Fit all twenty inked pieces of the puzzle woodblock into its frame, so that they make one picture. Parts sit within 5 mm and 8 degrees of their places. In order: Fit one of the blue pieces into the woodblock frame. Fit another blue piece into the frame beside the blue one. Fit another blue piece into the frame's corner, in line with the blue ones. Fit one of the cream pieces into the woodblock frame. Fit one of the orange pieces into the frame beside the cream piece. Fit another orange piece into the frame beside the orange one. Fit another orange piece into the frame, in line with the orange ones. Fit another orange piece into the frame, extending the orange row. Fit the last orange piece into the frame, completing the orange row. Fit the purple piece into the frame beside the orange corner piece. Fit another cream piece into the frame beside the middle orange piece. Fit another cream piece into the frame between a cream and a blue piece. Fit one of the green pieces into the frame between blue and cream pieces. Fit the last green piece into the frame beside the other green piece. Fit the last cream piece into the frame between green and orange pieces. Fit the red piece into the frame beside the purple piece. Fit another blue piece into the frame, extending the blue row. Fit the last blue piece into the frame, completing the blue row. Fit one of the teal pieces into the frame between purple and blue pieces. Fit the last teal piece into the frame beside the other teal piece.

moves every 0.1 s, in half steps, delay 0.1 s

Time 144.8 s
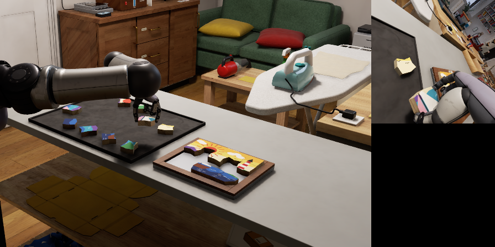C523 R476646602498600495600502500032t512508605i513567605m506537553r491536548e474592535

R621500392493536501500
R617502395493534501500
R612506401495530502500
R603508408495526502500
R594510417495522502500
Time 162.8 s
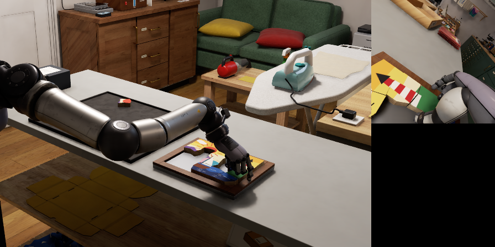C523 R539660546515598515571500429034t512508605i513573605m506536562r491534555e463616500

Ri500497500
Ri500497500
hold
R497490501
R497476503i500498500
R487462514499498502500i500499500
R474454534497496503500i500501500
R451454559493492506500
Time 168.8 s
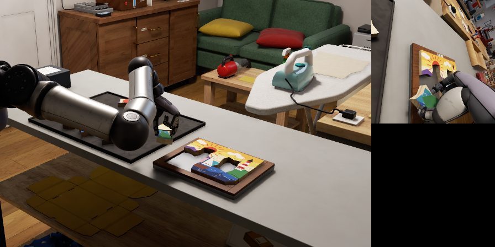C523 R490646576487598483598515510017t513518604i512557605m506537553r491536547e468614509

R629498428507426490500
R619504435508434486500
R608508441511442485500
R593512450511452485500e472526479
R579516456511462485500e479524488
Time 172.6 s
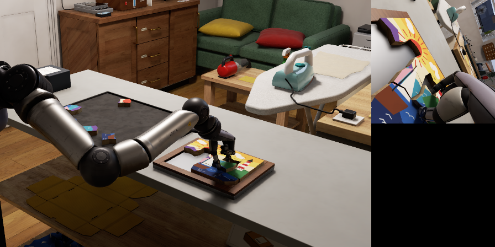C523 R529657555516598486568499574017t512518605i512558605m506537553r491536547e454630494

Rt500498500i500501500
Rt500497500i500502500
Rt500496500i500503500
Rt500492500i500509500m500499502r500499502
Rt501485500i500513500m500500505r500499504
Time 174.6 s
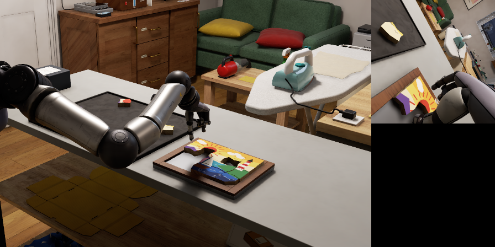C523 R510648587510599493553500585038t512505604i512573606m505536562r491534555e464621504

R427508619506476511500
R432510608506480511500
R440514596505482509500
R447516584504486506500
R456520570504490506500
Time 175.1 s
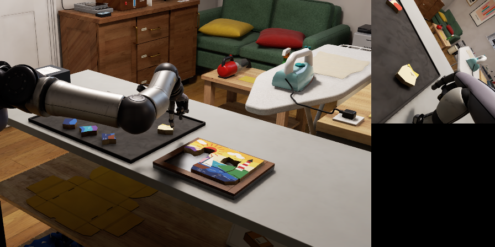C523 R495649612503600498538500593038t512505604i512573606m505536562r491534555e472604517

R465524559502492505500
R472526542503494503500
R484526526
R491522511502498501500
hold
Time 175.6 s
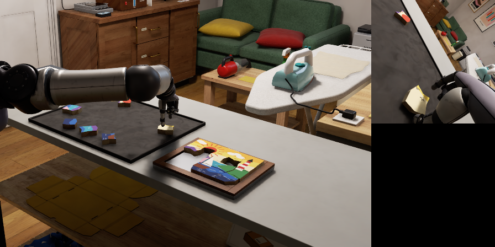C523 R488655623500600500532500595038t512505604i512573606m505536562r491534555e474591529

hold
hold
hold
R497508501t500504500i500496500
R497518501
R497526501t500504500
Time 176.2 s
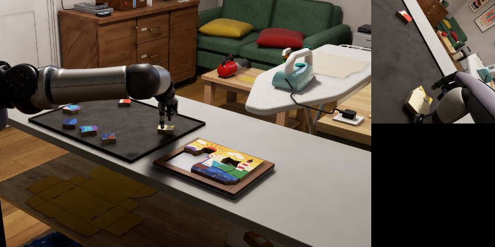C523 R487657624500600500532500595037t512505604i512573606m505536562r491534555e474591530

R497526501t500504500i500496500
R497516501t500504500i500496500
Rt500504500i500495500
Rt500504500i500495500
Rt500504500i500494500
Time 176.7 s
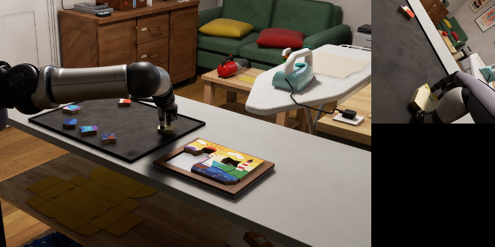C523 R487661624500600500532500595027t512512604i512566606m505536562r491534555e474591532

Rt500504500i500494500
Rt501500500i500498500
Rt501505500i501495499
R498500499t501510499i502491498m500500498r500500498
Rt500512498i501489497m500500497
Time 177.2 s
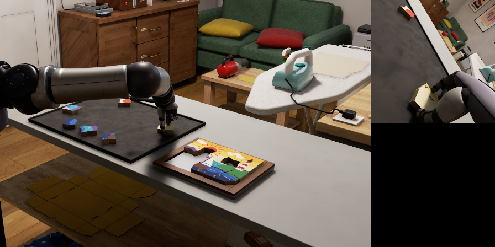C523 R487661624500600500532500595023t513513605i512562606m505536562r491534555e474591532

R498496499r500500497
R498482499t500513498i501488498m500500497
R499466497r500500498
R508446486501502498500t501512498m500500497r500500498
R524436467501506498500
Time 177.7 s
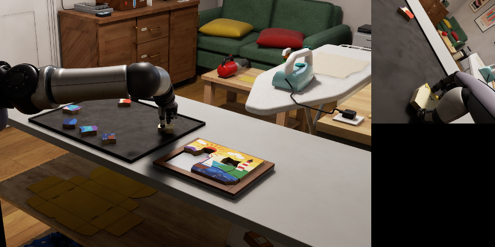C523 R487659624500600500532500595021t512515605i512561605m506537558r491534552e474591531

R548438436502510496500m500500497r500500498
R567448409502514496500
R582462390502520495500m500500498r500501498
R592472379502524495500
R597484372503526493500
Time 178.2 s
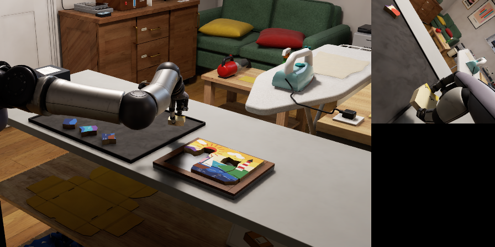C523 R498648611502600502539497592021t512515605i513561606m506537554r491534549e472607515

R597490371501526492500m500501499r500501499
R594498373501526492500
R589502380501526492500
R582506390501522492500
R575510402501520494500e477524479
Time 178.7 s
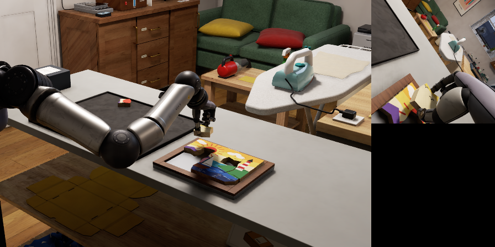C523 R518646585507600504555493583022t512515605i513561606m506538553r491536548e463624504

R564512415501514494500e482518486
R557516427500512496500e486516492
R546520442500508496500
R536522455499508497500
R522524470
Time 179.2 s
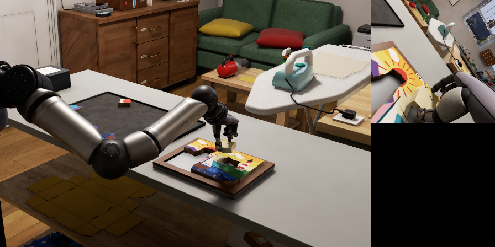C523 R532649566511599504563490577022t512515605i513561606m506538553r491536548e459628500

R512524483
R503516493
hold
R497502501
hold
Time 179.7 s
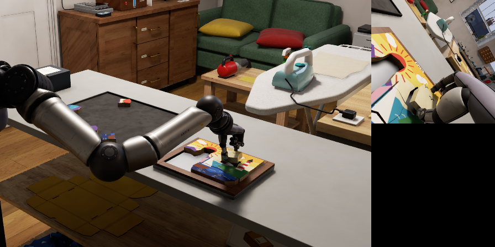C523 R535653562512599503565490576022t512515605i513561606m506538553r491536548e458629499

hold
hold
hold
R499498502
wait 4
R499502502500502500500
R499506502
R497508501
R496506500
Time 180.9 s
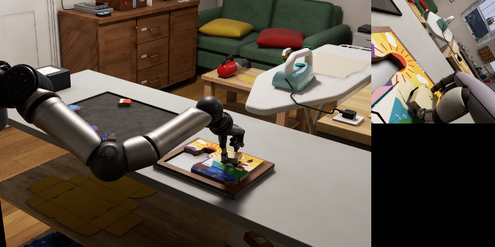C523 R535654562512599503565490575022t512515605i513561606m506538553r491536548e458629500

R491504500
R491502500
R494504499501500503500
R500506500499500506500
R504506502498500514500
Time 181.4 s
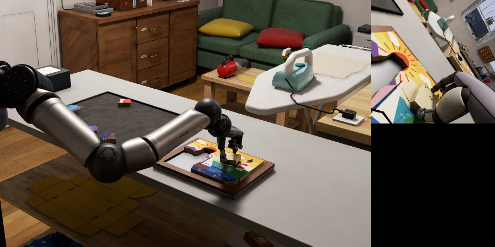C523 R534655562512599503565490575022t512515605i513561606m506538553r491536548e457630499

R505506504494500517500
R505506504496500518500
R501506503496500514500
R502502501
hold
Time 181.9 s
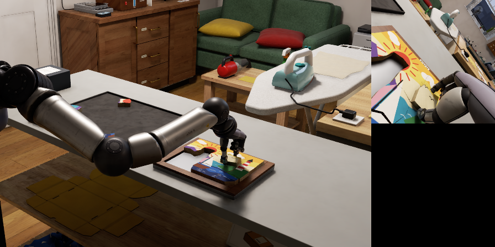C523 R535657562501600501566499575022t512515605i513561606m506538553r491536548e460627502

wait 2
R497500501t501509498i501491498
Rt500503500i500497500
Rt500499500i500501500
Rt500498500i500502500
Rt500497500i500504500
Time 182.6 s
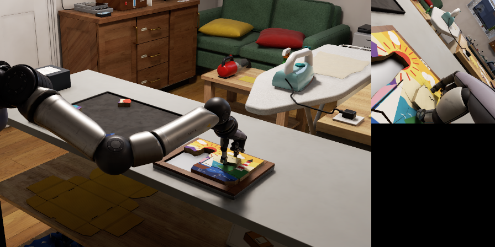C523 R535657562500600501566500575024t512513605i512562606m506538553r491536548e461626502

Rt500496500i500504500
Rt500490500i500514500m500499504r500499503
Rt500493500i500515499m500499506r500499504
Ri501513499m500499506r500499505
Ri500502500m500500505r500499505
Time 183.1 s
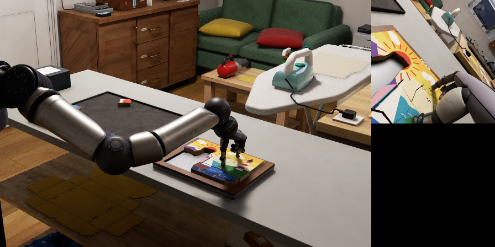C523 R535657562500600500566500575039t512505605i512576605m506536557r491535551e461626502

R497494501i500497500m500500504
R497482503
R494468508r500500501e504498506
R479462528502502501500i500499500
R461462553503506503500
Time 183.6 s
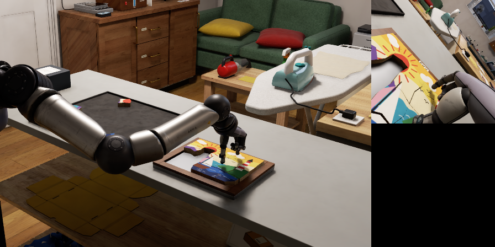C523 R534654563500600500566500575039t512504605i513575605m506536562r491534555e461626502

R439470582505510504500
R425476604505514504500
R414482619506516507500e519482522
R409484626507518508500e525474531
R407488629509522509500e530466540
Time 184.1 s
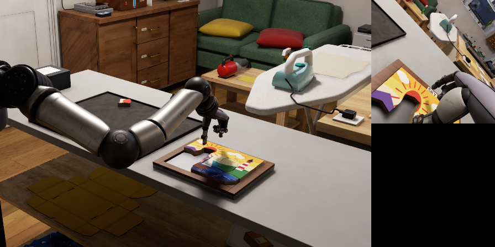C523 R521649582497600504572500569039t512504605i513575605m506536562r491534555e463623504

R405490628511524509500e537440545
R404492630513526510500e542410554
R404494630514526508500
R405496628514526508500
R405498628514526508500e520342616
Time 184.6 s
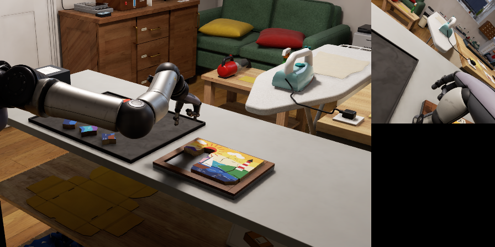C523 R501647610492599512583500556039t512504605i513575605m506536562r491534555e471609514

R405500628516528509500e500352642
R403502629516528509500e481384654
R402502631516528507500e467418656
R400504630516526507500e457452654
R400506630515526507500
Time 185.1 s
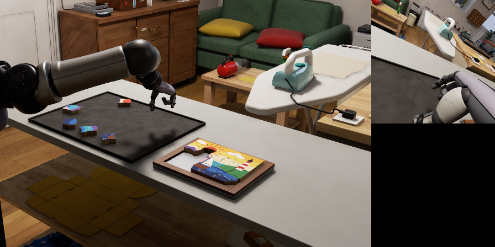C523 R482648637491597524593499538039t512504605i513575605m506536562r491534555e471580543

R403506629515524505500
R405508624514522504500
R411508616514520504500
R418512604512516503500
R427512594510514502500
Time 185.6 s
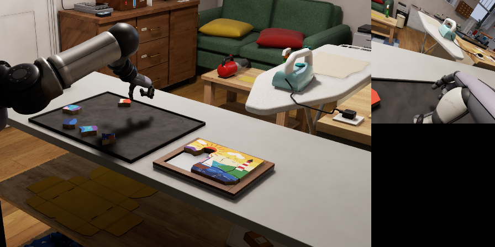C523 R463650664492594535598500522039t512504605i513574605m506536562r491534555e458577574

R435514582508510501500e435536576
R444514571506510501500e441540563
R452516558
R462518546504506500500
R473520532
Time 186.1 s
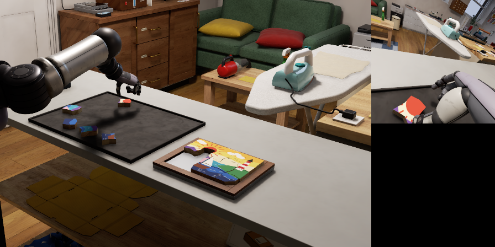C523 R451653681494592539599500514039t512504605i513574605m506536562r491534555e444584590

R483520519
R492514507
hold
R498500499
hold
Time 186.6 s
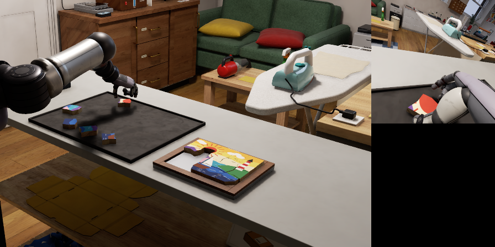C523 R448657684495591540599500513039t512504605i513574605m506536562r491534555e439588594

hold
hold
hold
R499498497
hold
hold
R497496497
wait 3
R498508499t501504500i500494500
R499520497
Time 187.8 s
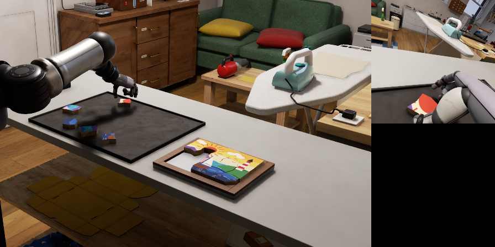C523 R448657684495591540599500513039t512504605i513574605m506536562r491534555e440588594

R499528497t500504500i500494500
R499526497t500504500i500495500
R498516499i500495500
R498506499t500504500i500495500
Rt500504500i500495500
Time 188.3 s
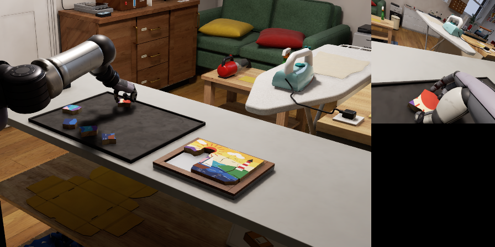C523 R448661684494591540599500513029t513510605i513566605m506536562r491534555e439591595

Rt500504500i500495500
Rt500504500i500498500
Ri500497500
Rt500508499i501493499m500500498r500500498
Ri501492498m500500497
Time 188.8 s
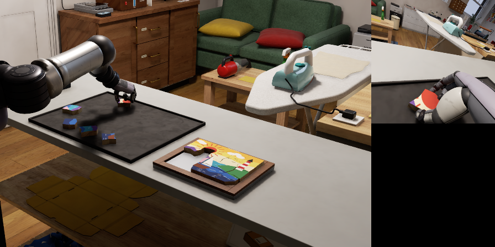C523 R448662684495591540599500513024t513513605i513562605m506536562r491534555e439591595

Rt500510499i501490498r500500497
R498494499t501510499i501490498m500500497
R498480499r500500498
R500464496500498500500m500500497r500500498
R512448479500496500500i501490498r500500498
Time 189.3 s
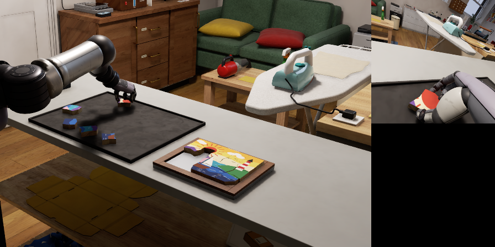C523 R448661684495591540599500513023t513514605i513561605m506536558r491534552e439590595

R529440454498492499500t501511498m500500497r500500498
R552444423497486501500i501489498r500501498e583444421
R571452396497480501500m500500498r500501498
R584464376497474503500t501512498i502488498m500501498r500501498
R589472365495470502500
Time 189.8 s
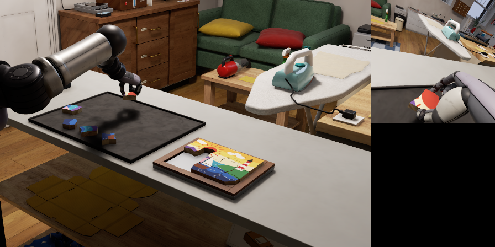C523 R456650673492592539598500520022t513514604i513561605m506536554r491535549e451580583

R591480361495466502500r500501499
R591486361493464501500i501488497e582518326
R593490362493462501500
R593492362493460501500
R593494362493460501500
